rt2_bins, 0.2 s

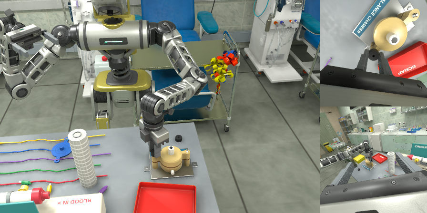R 326 -223 399, 65 75 -13, 75 -66 1, 110. L 549 159 93, 0 0 -100, 83 56 0, 26. Camera 1296 166 867, -79 2 -61, 3 100 -2

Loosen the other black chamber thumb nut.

0 128 128 128 128 128 128 0 128 128 128 128 128 129 218
